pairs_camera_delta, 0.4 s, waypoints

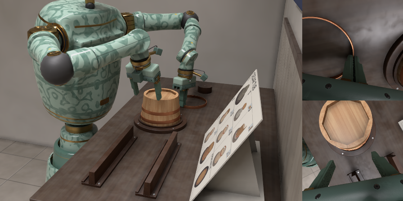R -13 -24 1272, 15 80 59, 85 19 -49, 85. L 137 14 1545, -7 96 29, -63 18 -76, 2. Base. Camera 586, 2 -93 -36

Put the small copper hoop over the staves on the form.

R: position x=+0 y=+0 z=+0 rotation rx=-0.1 ry=-0.1 rz=-0.1 | L: position x=-8 y=-36 z=-19 rotation rx=-0.2 ry=+5.4 rz=+2.2 grip=-2 | base forward=+0 left=+0 turn_left=+0.0
